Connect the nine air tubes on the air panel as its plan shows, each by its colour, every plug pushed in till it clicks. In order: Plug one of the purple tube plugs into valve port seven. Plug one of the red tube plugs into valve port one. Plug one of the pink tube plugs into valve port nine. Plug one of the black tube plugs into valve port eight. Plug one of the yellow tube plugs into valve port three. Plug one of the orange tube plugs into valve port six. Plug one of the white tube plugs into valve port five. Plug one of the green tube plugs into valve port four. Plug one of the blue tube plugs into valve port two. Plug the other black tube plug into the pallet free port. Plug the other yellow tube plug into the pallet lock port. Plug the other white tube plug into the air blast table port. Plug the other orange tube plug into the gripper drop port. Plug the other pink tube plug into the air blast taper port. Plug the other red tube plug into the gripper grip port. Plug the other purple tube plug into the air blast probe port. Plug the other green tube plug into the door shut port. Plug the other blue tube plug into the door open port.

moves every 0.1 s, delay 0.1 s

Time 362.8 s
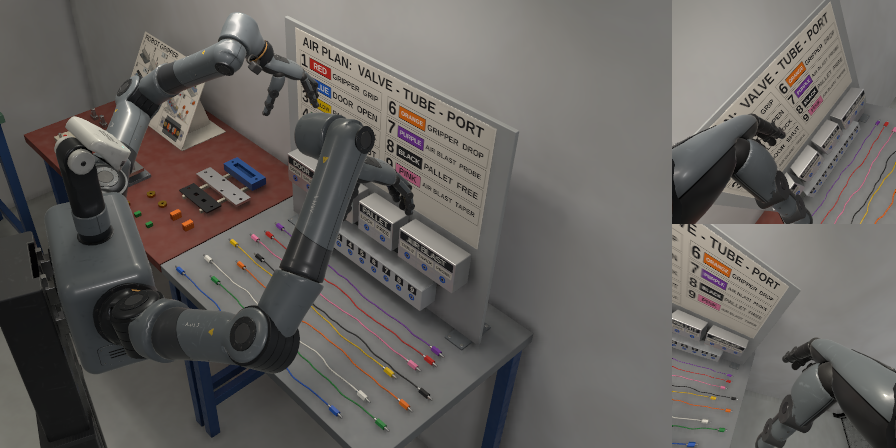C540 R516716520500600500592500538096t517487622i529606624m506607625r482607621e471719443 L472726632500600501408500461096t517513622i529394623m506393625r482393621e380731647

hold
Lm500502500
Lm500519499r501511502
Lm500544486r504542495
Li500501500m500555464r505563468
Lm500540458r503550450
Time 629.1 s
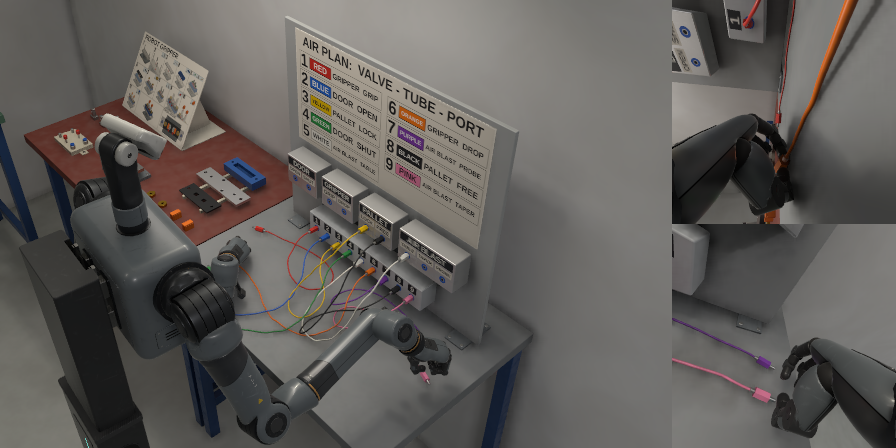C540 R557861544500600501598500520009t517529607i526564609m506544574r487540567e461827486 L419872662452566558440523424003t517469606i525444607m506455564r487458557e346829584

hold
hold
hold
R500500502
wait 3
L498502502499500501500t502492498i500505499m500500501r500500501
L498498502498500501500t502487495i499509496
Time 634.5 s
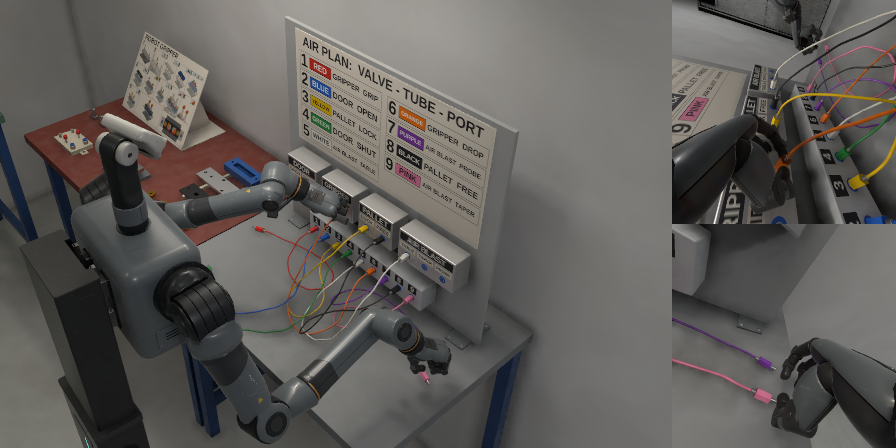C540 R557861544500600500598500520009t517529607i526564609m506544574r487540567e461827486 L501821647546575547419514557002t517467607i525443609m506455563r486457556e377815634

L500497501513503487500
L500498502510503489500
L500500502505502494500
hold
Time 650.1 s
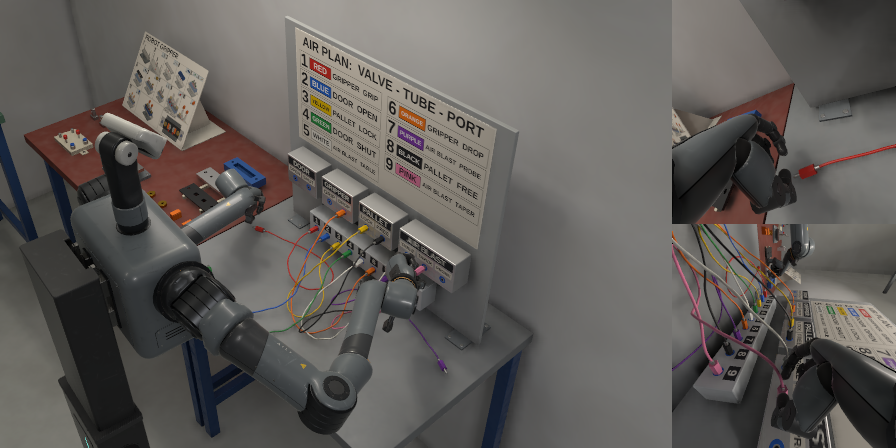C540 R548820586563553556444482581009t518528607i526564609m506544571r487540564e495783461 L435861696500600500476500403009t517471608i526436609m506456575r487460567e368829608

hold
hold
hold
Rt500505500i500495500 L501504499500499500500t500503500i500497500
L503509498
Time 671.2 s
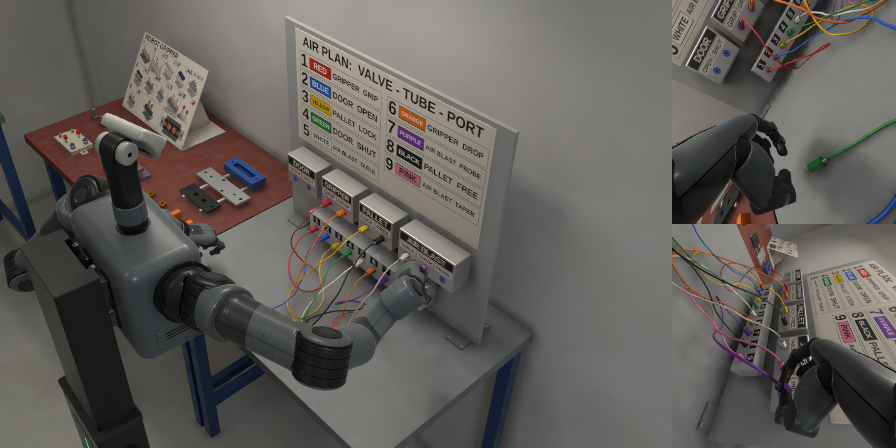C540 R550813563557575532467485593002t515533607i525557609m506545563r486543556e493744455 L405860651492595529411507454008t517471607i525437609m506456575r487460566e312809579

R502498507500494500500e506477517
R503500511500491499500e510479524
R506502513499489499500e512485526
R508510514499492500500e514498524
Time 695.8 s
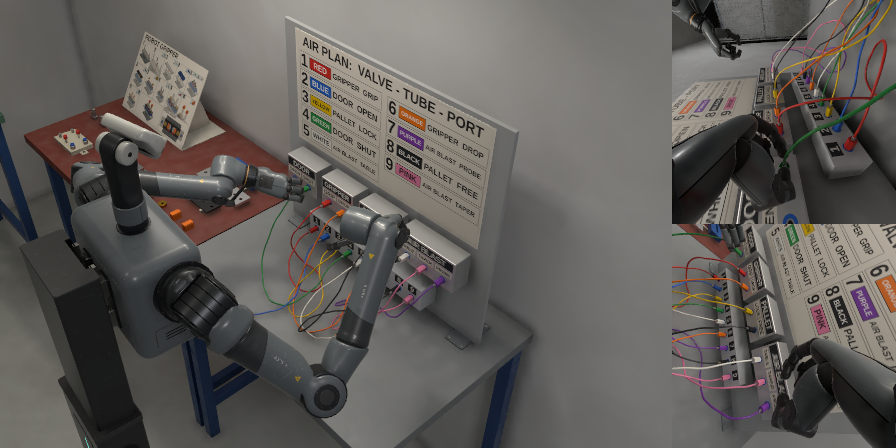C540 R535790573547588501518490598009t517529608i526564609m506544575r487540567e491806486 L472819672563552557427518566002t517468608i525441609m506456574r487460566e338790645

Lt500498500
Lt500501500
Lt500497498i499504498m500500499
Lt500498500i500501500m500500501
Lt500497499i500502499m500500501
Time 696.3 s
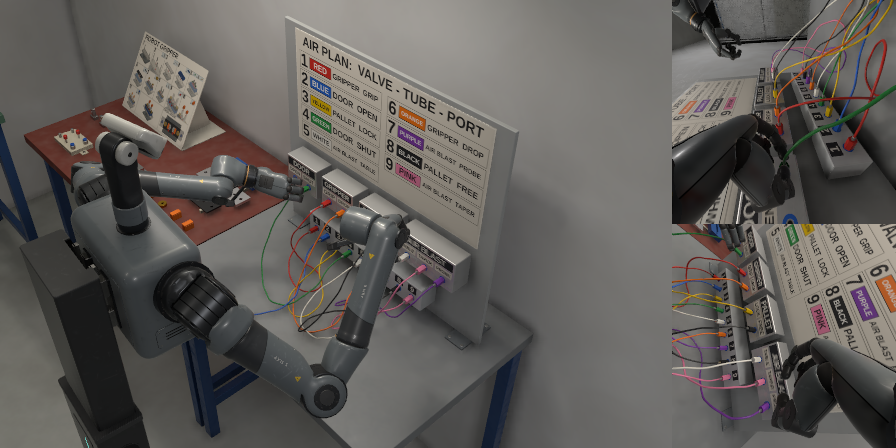C540 R535790573547588501518490598009t517529608i526564609m506544575r487540567e491806486 L472819672563552557427518566000t517466607i525444609m506456574r487460566e338790645

L500500499t500499501i500498501
hold
L502500501
L504500503
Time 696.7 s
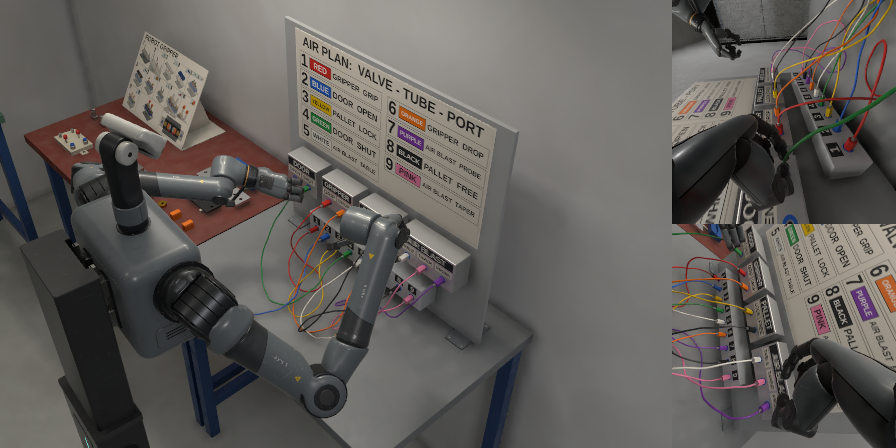C540 R535790573547588501518490598009t517529608i526564609m506544575r487540567e491806487 L472819672563552557427518566000t517464608i525443609m506456575r487460566e338790645

L506500505
L506501506
L507501507
L509501509i500501499
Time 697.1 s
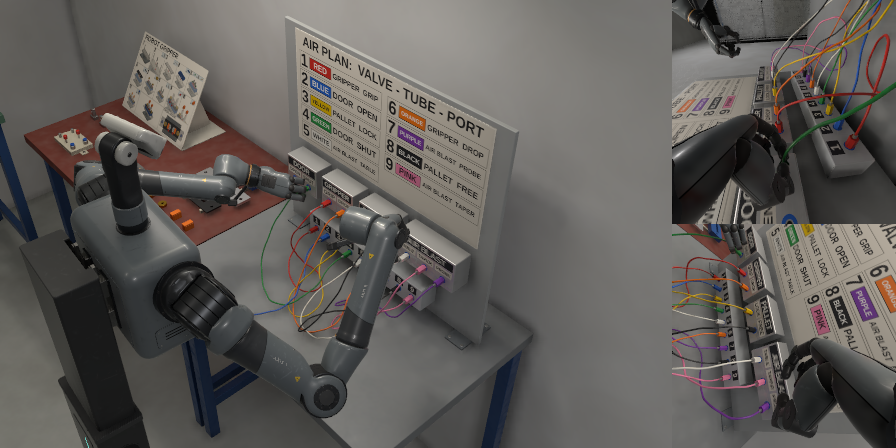C540 R535790573547588501518490598009t517529608i526564609m506544575r487540567e491806487 L474819673563552557427518566000t518463607i525443609m506456575r487460566e340790646

R502501502500500500500 L510502510t499500501i500502499m500500499
Lt499498500i500504498m500500497r500500498
R503502502 Lt499495499i499507497r500500497
Lt500491497i499510495m500500497
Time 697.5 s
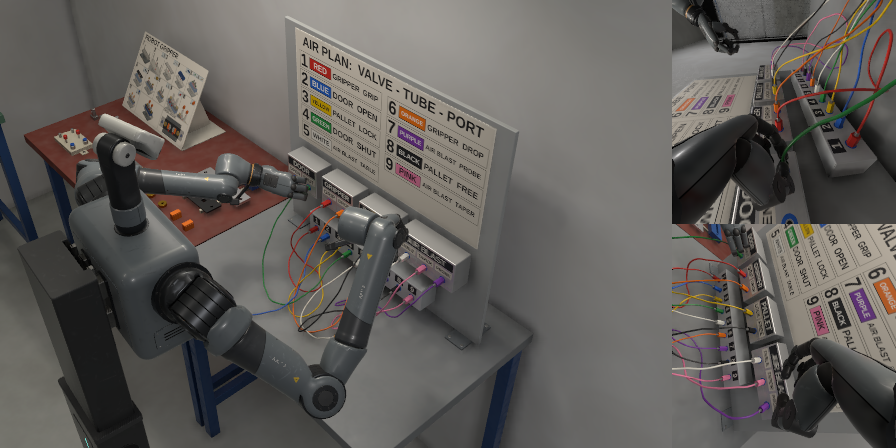C540 R534789573547588501517489598009t517529608i526564609m506544575r487540567e491806487 L475819674564552557427518566000t519463605i525444608m506456574r487460566e342789647

Lt500490497i499511495m500500497r500500497
hold
R503502503 Lt500494499i500506497m500501500r500500499
L504501505t499502501i500498500m500500503r500500503
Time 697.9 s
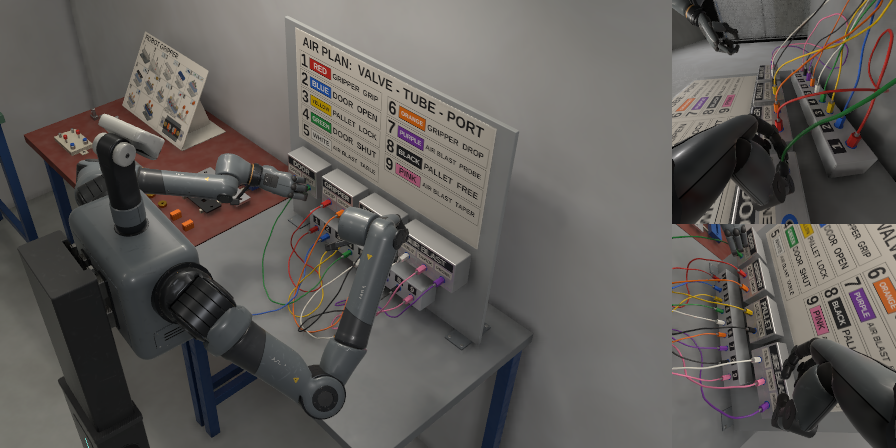C540 R534789572547588501517489598009t517529608i526564609m506544575r487540567e491806486 L475819674564552557427518566000t519463605i525444608m506456570r487460562e342789647

L502501503t498508502i500493501m500500505r500500505
L499499500499500501500t498509503i501492502
L494493496497499503500t498510504i501492502
L489486491494498504500e491490500
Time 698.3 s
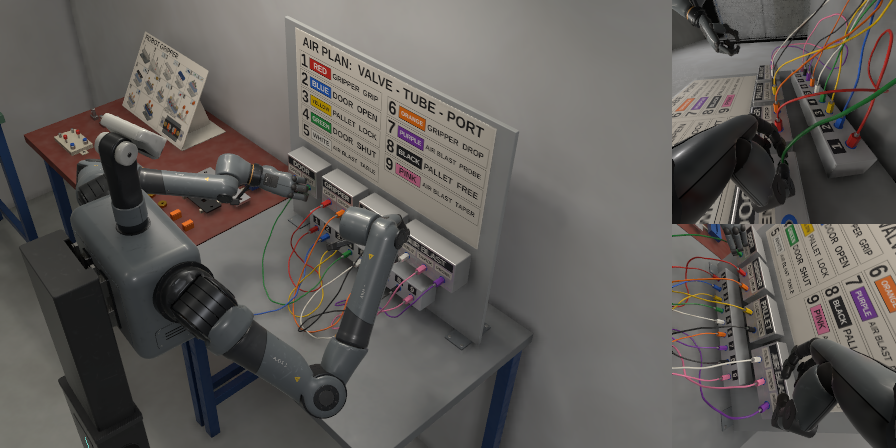C540 R535790573547588501518490598009t517529608i526564609m506544575r487540567e491806486 L475819674563554556426518565006t518469607i525437609m506456575r487460566e340788647

L481480484491495507500t500501500i500499500e486487499
L473478481488492511500i500501500e482483498
L466487483486487512500t500498499e479490492
L462500488485483511500e477496487
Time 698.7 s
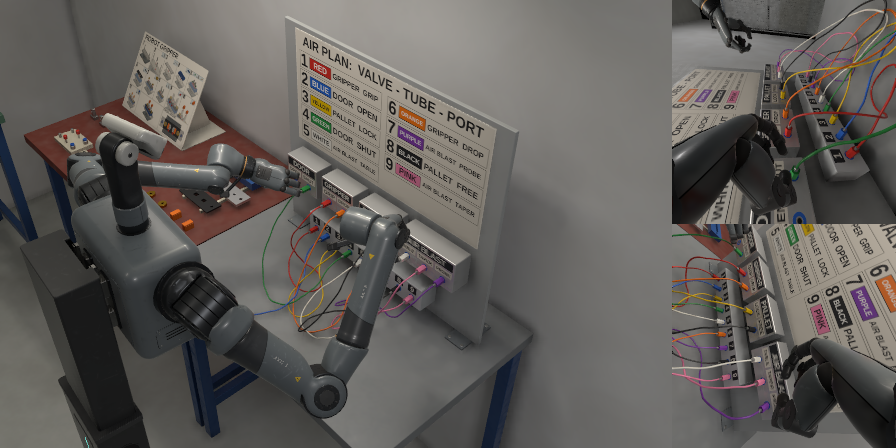C540 R535790573547588501518489598009t517529608i526564609m506544575r487540567e491806486 L467812668553566553420518558010t517472608i526435609m506456575r487460567e335783646

L457516497486480508500
L453528504487478506500
L451534508488476506500
L451536509488476506500
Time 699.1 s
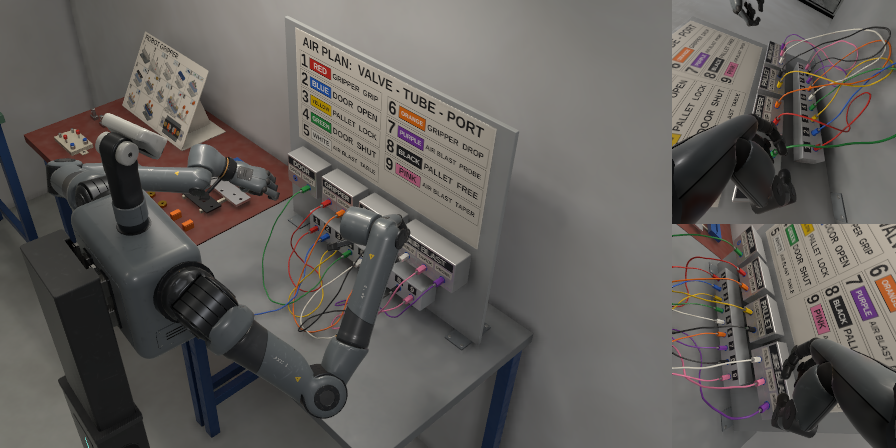C540 R535790573547588501518489598009t517529608i526564609m506544575r487540567e491806486 L448818666529582549406516529008t517471607i525436609m506456575r487460567e323785638

L451536507489477505500
L450535505490477505500
L450533499493478504500
L451531492496480502500
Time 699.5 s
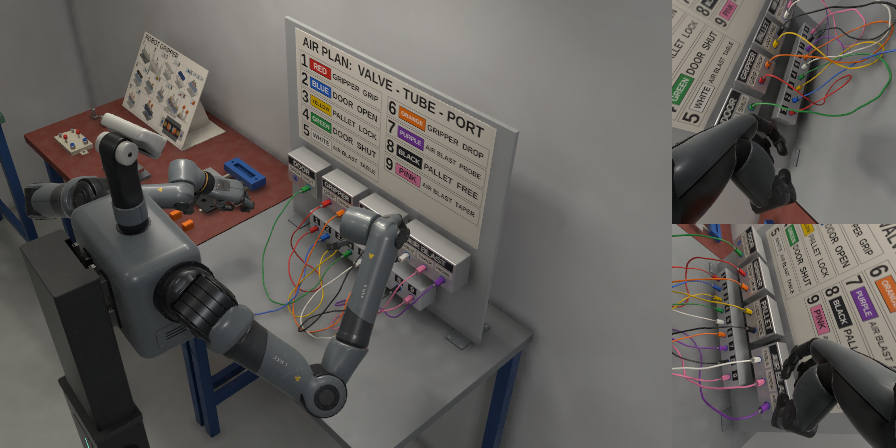C540 R535790573547588501518489598009t517529608i526564609m506544575r487540567e491806486 L426834669507591540401511493008t517471607i525436609m506456575r487460567e313792622

L450530485499481502500
L449529482501482502500
L450528481502482501500
L452528481502483501500
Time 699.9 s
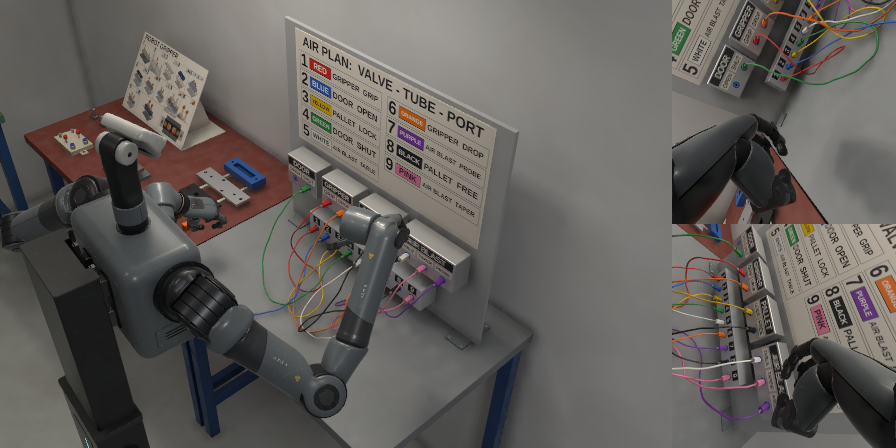C540 R535790573547588501518490598009t517529608i526564609m506544575r487540567e491806486 L404847664494592538407509465008t517471607i525436609m506456575r487460567e305797597

L455526483501484501500
L460523485501486501500
L472517490501490501500
L483510494500493500500
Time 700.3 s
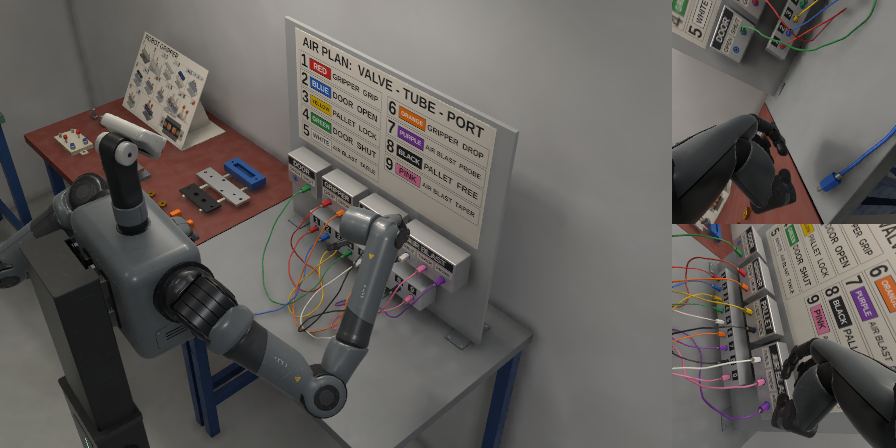C540 R535790573547588501518489598009t517529608i526564609m506544575r487540567e491806486 L382859655484592537419509442008t517471607i525436609m506456575r487460567e306798564

L492505497
hold
hold
hold
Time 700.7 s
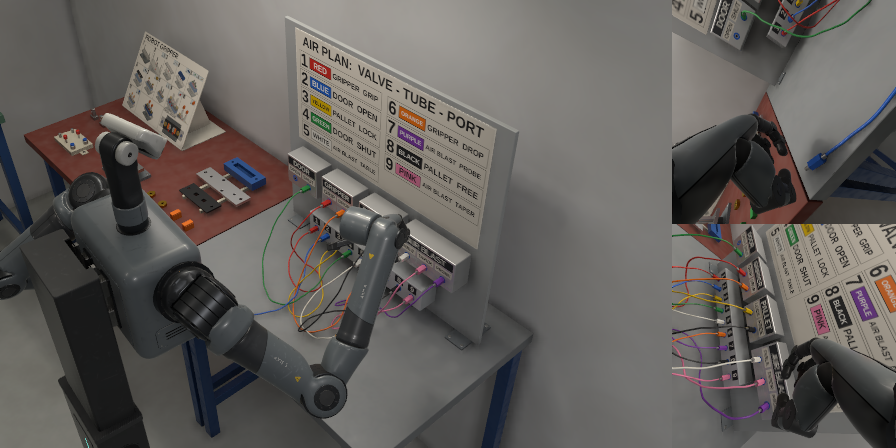C540 R535790573547588501518489598009t517529608i526564609m506544575r487540567e491806486 L379860654483592536421509439008t517471607i525436609m506456575r487460567e307797562

L501502499497500499500t500501500i500499500
L501504498493500497500
L502508497488499494500
L502511496483499492500
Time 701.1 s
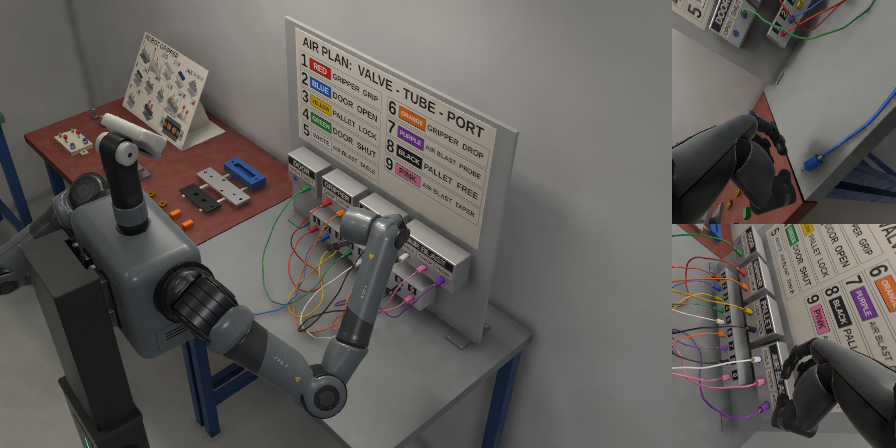C540 R535790573547588501518489598009t517529608i526564609m506544575r487540567e491806486 L379862653486594529422507438009t517472607i526435609m506456575r487460567e306796564

L502513496481499491500
L502514496482499491500
L502514498488499494500
L501513498494499497500
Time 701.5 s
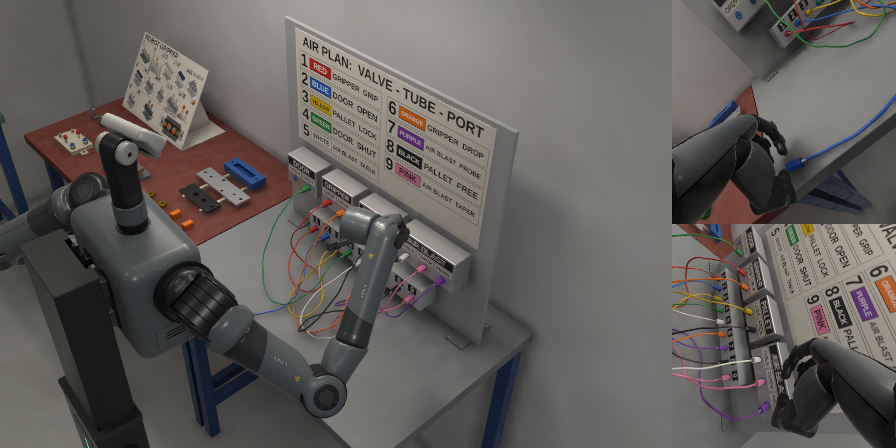C540 R535790573547588501518489598009t517529608i526564609m506544575r487540567e491806486 L381868651498600504423501436009t517472607i526435609m506456575r487460567e300791577

L501512498
L500511499499500499500
L500509500
L500506501
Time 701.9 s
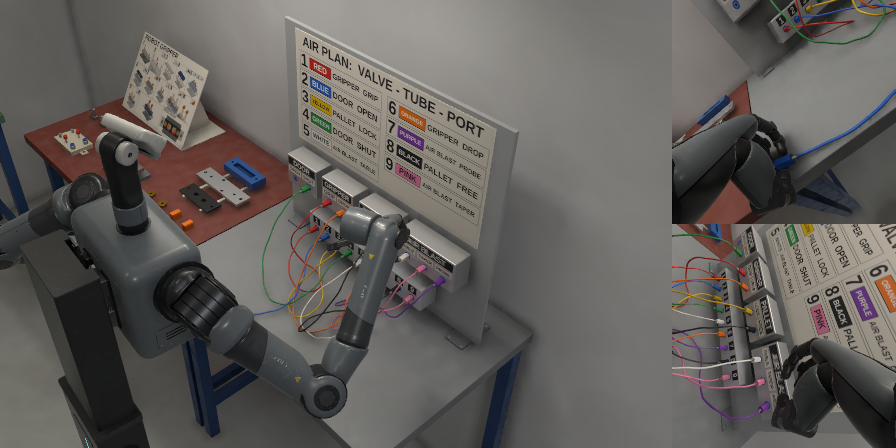C540 R535790573547588501518489598009t517529608i526564609m506544575r487540567e491806486 L381873650500600500424500435009t517472607i526435609m506456575r487460567e300792580

L500503500
hold
hold
Lt500496501i499504501
hold
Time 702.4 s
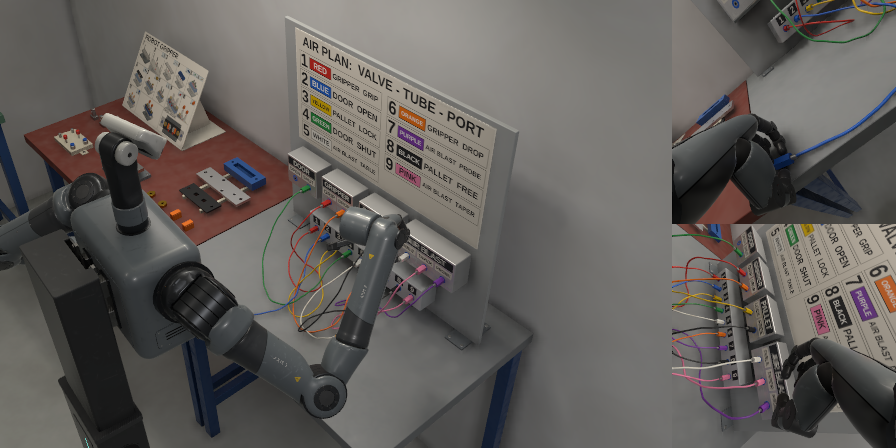C540 R535790573547588501518489598009t517529608i526564609m506544575r487540567e491806486 L381874650500600500424500435008t517471607i525437609m506456575r487460567e301793580

Li499505500
L499503500500500501500t500498500i499505500
Lt501501499i500501499m500500499
Lt501499499i500502498m500500497r500500497
